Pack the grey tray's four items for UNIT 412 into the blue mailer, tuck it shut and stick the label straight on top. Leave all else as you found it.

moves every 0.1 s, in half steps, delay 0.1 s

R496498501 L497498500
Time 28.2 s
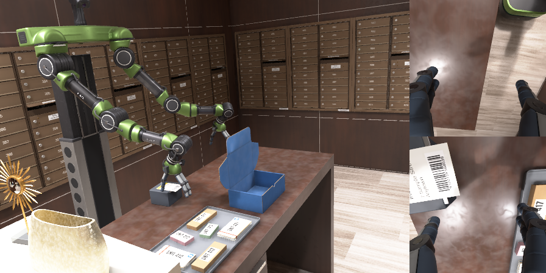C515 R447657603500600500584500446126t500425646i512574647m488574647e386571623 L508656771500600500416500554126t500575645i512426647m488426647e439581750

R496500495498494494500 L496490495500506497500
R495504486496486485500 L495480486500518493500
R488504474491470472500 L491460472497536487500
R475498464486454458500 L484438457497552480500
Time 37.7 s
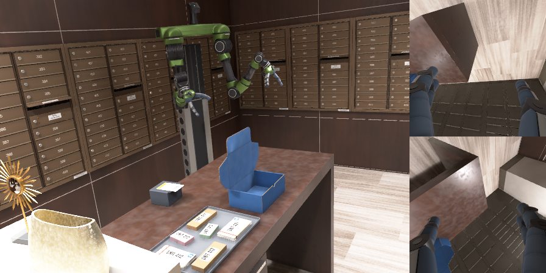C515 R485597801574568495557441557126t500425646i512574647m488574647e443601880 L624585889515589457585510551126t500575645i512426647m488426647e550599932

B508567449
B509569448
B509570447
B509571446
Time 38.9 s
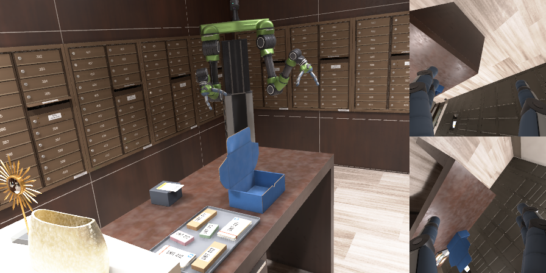C515 R512597837563568462577441525126t500425646i512574647m488574647e510601926 L676585851493589455599511506126t500575645i512426647m488426647e629599924

B510573445
B509572445
B508571446
B508570447
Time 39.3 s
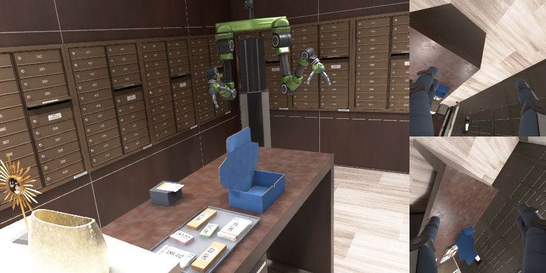C515 R525597845556568453580441512126t500425646i512574647m488574647e537601934 L689585833486589457599511490126t500575645i512426647m488426647e655599913

B509568448
B508567449
B508565450
B507563452
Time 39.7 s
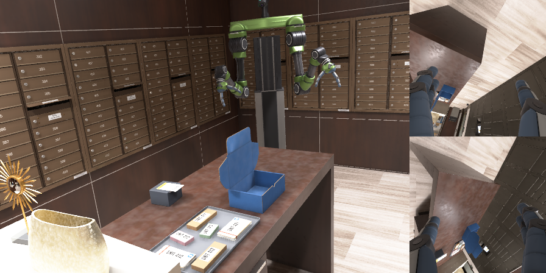C515 R538597852549568445581441500126t500425646i512574647m488574647e564601937 L698585815480589459596511476126t500575645i512426647m488426647e676599899

B508561453
B507559455
B506556457
B505553460
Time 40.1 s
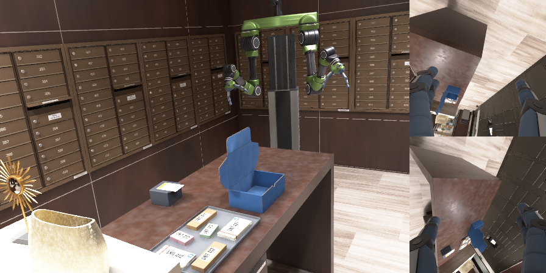C515 R550597855541568439580441489126t500425646i512574647m488574647e588601937 L704585798475589462592511463126t500575645i512426647m488426647e694599883

B506551461
B506548463
B505545466
B504542469
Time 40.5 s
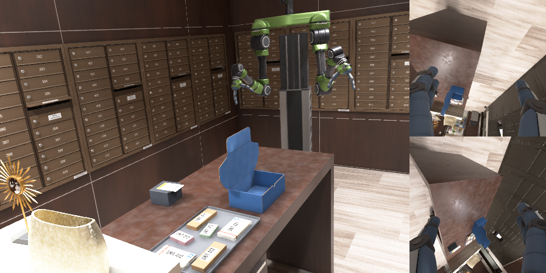C515 R562597857533568434578442479126t500425646i512574647m488574647e611601933 L707585781470589466587511452126t500575645i512426647m488426647e709599865

B504539471
B503535473
B503532475
B502528478
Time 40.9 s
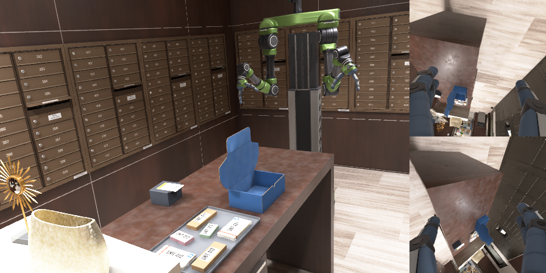C515 R569597858528568432577442473126t500425646i512574647m488574647e622601930 L708585771468589468583511446126t500575645i512426647m488426647e716599856

B502525481
B502521485
B502517487
B501513490
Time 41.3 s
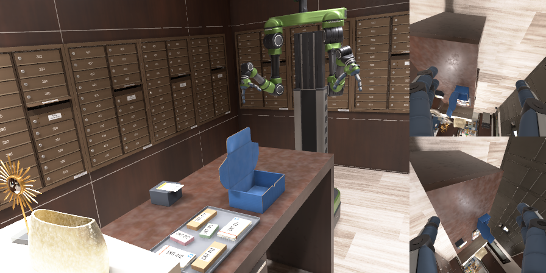C515 R574597858524568430575442469126t500425646i512574647m488574647e633601927 L709585764466589470580511441126t500575645i512426647m488426647e721599847

B501510493
B501506496
hold
B499502498
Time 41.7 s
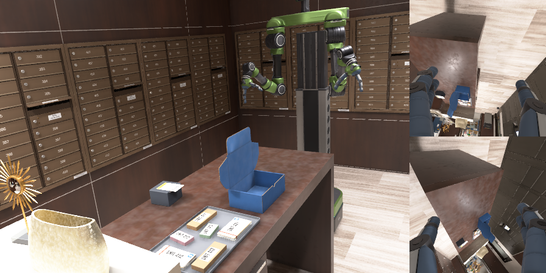C515 R576597858523568430575442468126t500425646i512574647m488574647e635601926 L709585762466589470579511440126t500575645i512426647m488426647e723599845

B499506496
B499510492
B499514490
B499518487
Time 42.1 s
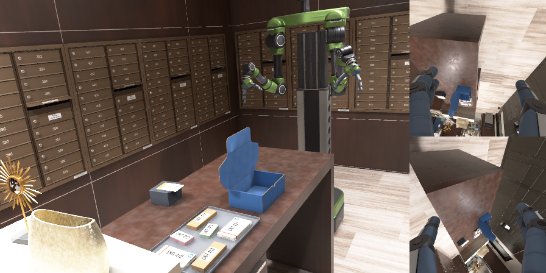C515 R576597859522567430574441467126t500425646i512574647m488574647e637601925 L708585761465589471578510439126t500575645i512426647m488426647e724599843

B499522484
B498525481
B498528479
B498532477
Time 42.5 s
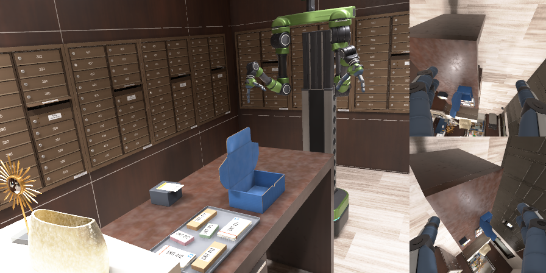C515 R583597859518568429572441463126t500425646i512574647m488574647e648601923 L709585754464589473575510434126t500575645i512426647m488426647e730599835

B498535474
B497539472
B497542469
B498545467
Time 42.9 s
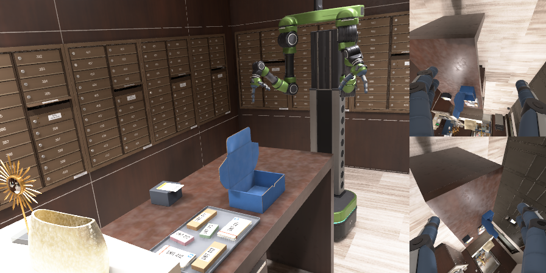C515 R593597860512568427569441457126t500425646i512574647m488574647e663601918 L710585745462589476569510429126t500575645i512426647m488426647e737599824

B498548464
B497551462
B497554460
B497556459
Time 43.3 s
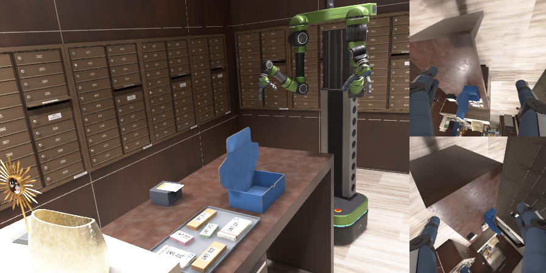C515 R606597860504568426564441450126t500425646i512574647m488574647e682601909 L709585732459589480561510421126t500575645i512426647m488426647e745599808

B498559457
B497561455
B497564453
B497566452
